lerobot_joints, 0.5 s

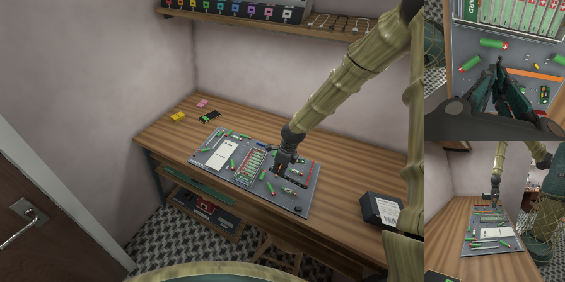R joints 127 20 1 111 -42 -19 -24, 661 -347 84, 1 0 -100, 75 -66 1, 5. Torso joints 794. Base. Camera 131 -7 797, 72 -5 -69, -7 -100 0
{"j1.pos": 127.3, "j2.pos": 20.0, "j3.pos": 0.7, "j4.pos": 110.9, "j5.pos": -41.6, "j6.pos": -19.0, "j7.pos": -24.4, "grip.pos": 5, "t1.pos": 793.7, "forward.pos": 0.0, "left.pos": 0.0, "turn_left.pos": 0.0}

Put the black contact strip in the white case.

{"j1.pos": 126.0, "j2.pos": 15.3, "j3.pos": 0.2, "j4.pos": 104.8, "j5.pos": -25.9, "j6.pos": -22.1, "j7.pos": -5.3, "grip.pos": 0, "t1.pos": 793.6, "forward.pos": -0.1, "left.pos": 0.0, "turn_left.pos": 0.0}
